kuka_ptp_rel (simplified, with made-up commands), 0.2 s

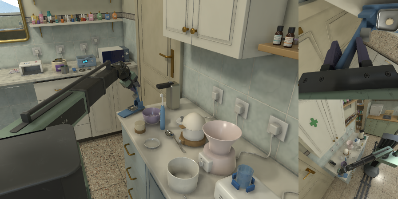R joints 37 146 146 -22 -60 -52, 638 -521 155, 21 -56 -80, -28 75 -60, 32. Torso joints 691. Base. Camera -561 -117 652, 84 -35 -42, -39 -92 -3

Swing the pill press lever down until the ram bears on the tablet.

PTP_REL {A1 -0.16, A2 -1.7, A3 -1.7, A4 -1.68, A5 1.63, A6 1.07}
GRIP(0.0)
SET_torso({t1 -4.4})
